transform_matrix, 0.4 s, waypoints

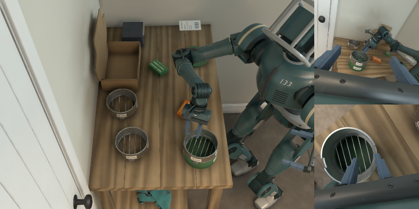R 483 -39 122, 30 22 -93, 61 -79 1, 36. L 308 286 316, 56 -83 -7, -81 -56 13, 110. Base. Camera 1044 675 1515, -29 -53 -80, -86 52 -3
right matrix: 0.736 0.609 0.296 0.483 0.569 -0.793 0.216 -0.039 0.367 0.009 -0.930 0.122; gripper: 0.036
left matrix: 0.151 -0.815 0.559 0.308 0.014 -0.564 -0.826 0.286 0.988 0.132 -0.074 0.316; gripper: 0.110
base: 0.000 0.000 0.000

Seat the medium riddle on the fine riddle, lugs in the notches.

right matrix: 0.912 0.158 0.379 0.567 0.148 -0.987 0.055 -0.129 0.383 0.006 -0.924 0.108
